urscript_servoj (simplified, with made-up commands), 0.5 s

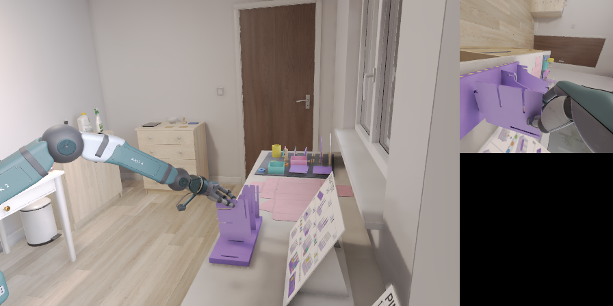R joints 41 56 71 -7 -65, 644 -546 173, 7 -79 -61, 100 9 0, 0, tips 15 40 124, 21 53 125, 4 53 125. Torso joints 649. Base. Camera -390 -777 669, 94 21 -28, 20 -98 -5
servoj([0.7217, 0.9718, 1.2318, -0.1228, -1.1310])
rq_move(255)
set_thumb([0.015, 0.040, 0.124])
set_index([0.021, 0.053, 0.125])
set_middle([0.004, 0.053, 0.125])
set_torso([0.649])
set_base([0.000, 0.000, 0.0000])

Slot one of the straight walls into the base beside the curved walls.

servoj([0.7208, 0.9773, 1.2356, -0.1321, -1.1307])
set_thumb([0.016, 0.057, 0.117])
set_index([0.020, 0.043, 0.120])
set_middle([0.004, 0.048, 0.123])
set_base([0.000, 0.000, 0.0001])
